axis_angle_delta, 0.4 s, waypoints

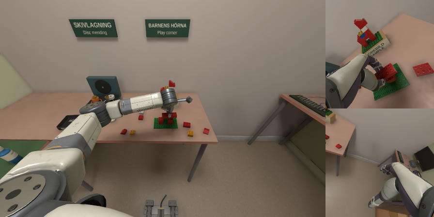R 400 -380 323, 0 0 -100, 100 0 0, 96, tips 15 -12 123, 21 106 124, 4 106 125, -13 107 122, -28 104 102. L 623 202 84, 0 -1 -100, -90 -43 0, 25, tips 15 -27 124, 23 -67 125, 6 -67 125, -10 -42 56, -22 -42 51. Base. Head 23 39. Camera 128 34 554, 71 31 -63, 40 -92 0

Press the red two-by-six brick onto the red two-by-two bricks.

right position: 0.1 0.0 -0.1
left position: -1.0 2.2 -1.0; rotation: 0.29 0.13 -0.95 1.6; gripper: 1.0; thumb: 0.5 -4.0 -1.9; index: -0.2 2.1 -0.7; middle: 0.0 2.1 -0.9; ring: 0.0 0.1 0.1; little: 0.0 0.0 0.0
base: 0.0 0.0 0.0
